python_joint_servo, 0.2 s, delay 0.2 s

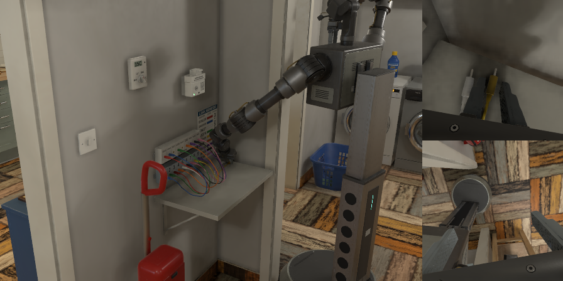R joints -8 142 63 134 -65 64 165, 280 -250 665, 0 0 -100, 34 -94 0, 110. L joints 40 30 -64 50 -41 8 24, 577 232 17, 27 -58 -77, -91 -42 0, 22. Torso joints 930. Base. Camera -1040 1891 966, 69 -65 -34, -68 -73 0
right.servo_j([-0.136, 2.474, 1.099, 2.338, -1.132, 1.112, 2.875])
right.gripper.move(0.110)
left.servo_j([0.705, 0.525, -1.115, 0.879, -0.713, 0.143, 0.415])
left.gripper.move(0.022)
torso.move(0.930)
base.move(0.000, 0.000, 0.000)

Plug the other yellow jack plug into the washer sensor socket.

left.servo_j([0.706, 0.525, -1.115, 0.877, -0.713, 0.145, 0.414])
left.gripper.move(0.000)
